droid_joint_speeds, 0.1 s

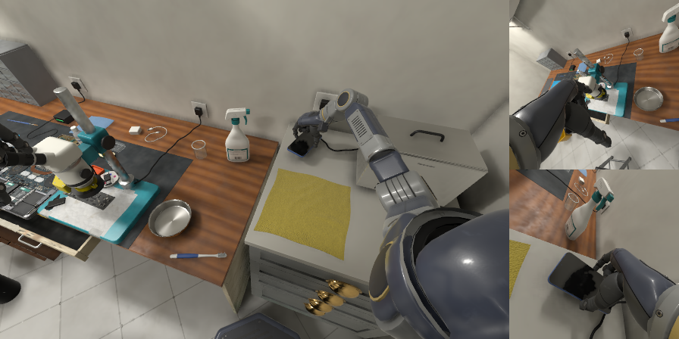R joints 50 63 -52 49 70 -67 -50, 631 -421 949, 6 -6 -100, 86 51 2, 49, tips 14 -2 124, 15 80 125, 6 45 63, -10 43 56, -22 42 51. L joints 64 93 -52 106 79 -97 38, 467 274 1220, 0 0 -100, -100 0 0, 72, tips 15 12 123, 15 -105 124, 6 -44 75, -10 -40 66, -21 -39 60. Torso joints 636. Base. Head -20 49. Camera 108 -27 1495, 61 -22 -76, -34 -94 0

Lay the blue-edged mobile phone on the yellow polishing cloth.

[0.53, -0.47, -0.25, 1.28, -0.72, -0.05, 1.25, 0.65, 0.000, 0.000, 0.000, 0.000, 0.000, 0.000, 0.000, 0.000, 0.000, 0.000, 0.000, 0.000, 0.000, 0.000, 0.000, 0.00, 0.00, 0.00, 0.00, 0.00, 0.00, -0.01, 0.25, 0.000, 0.000, 0.000, 0.000, 0.000, 0.000, 0.000, 0.000, 0.000, 0.000, 0.000, 0.000, 0.000, 0.000, 0.000, 0.001, 0.000, 0.000, 0.00, 0.00, 0.00]
